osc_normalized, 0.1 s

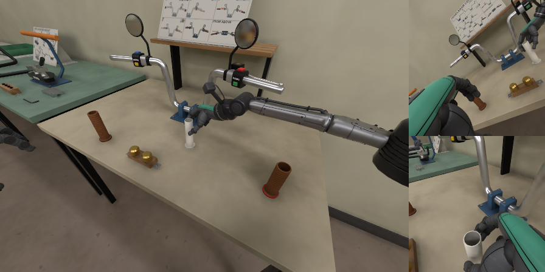R 649 -6 93, -9 64 -76, 99 14 0, 44, tips 15 19 124, 23 78 125, 6 78 125, -10 41 65, -21 40 59. L 422 349 186, 43 -17 -89, -83 31 -46, 66, tips 15 -6 124, 23 -87 126, 7 -87 125, -10 -41 66, -22 -39 59. Base. Head -6 26. Camera 197 -9 427, 77 -9 -64, -10 -100 2

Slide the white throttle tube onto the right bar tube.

[0.000, 0.000, 0.000, 0.000, 0.000, 0.000, -0.07, 0.000, 0.000, 0.000, 0.000, 0.000, 0.000, 0.000, 0.000, 0.000, 0.000, 0.000, 0.000, 0.000, 0.000, 0.000, 0.000, 0.000, 0.000, 0.000, 0.000, 0.000, -0.37, 0.000, 0.000, 0.000, 0.000, 0.000, 0.000, 0.000, 0.000, 0.000, 0.000, 0.000, 0.000, 0.000, 0.000, 0.000, 0.000, 0.000, 0.000, 0.000, 0.000]
